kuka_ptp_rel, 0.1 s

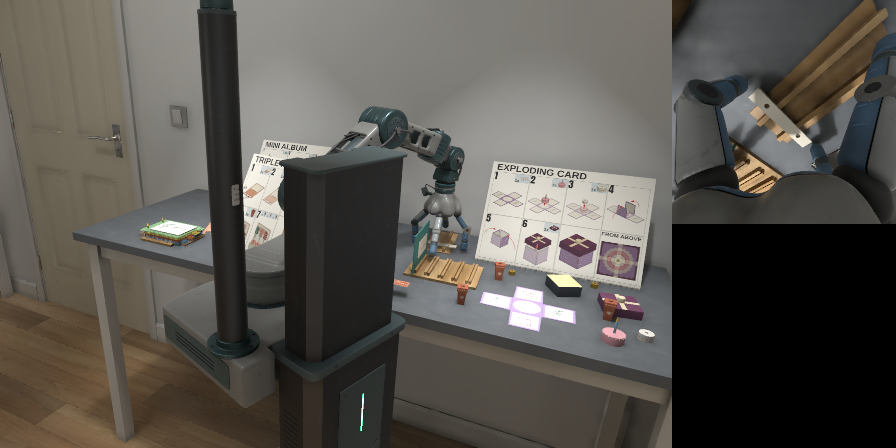R joints 75 22 49 69 0 62 59, 48 -648 24, 0 0 -100, -91 -41 0, 126, tips 0 -72 158, 124 0 138, 0 73 157, -124 0 138. Torso joints 582. Base. Camera -678 553 557, 66 -68 -33, -71 -70 3

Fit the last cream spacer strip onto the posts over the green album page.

GRIP(113.0)
SET_thumb({thumb_x 0.0, thumb_y 6.1, thumb_z 0.0})
SET_middle({middle_x 0.0, middle_y -6.0, middle_z 0.0})
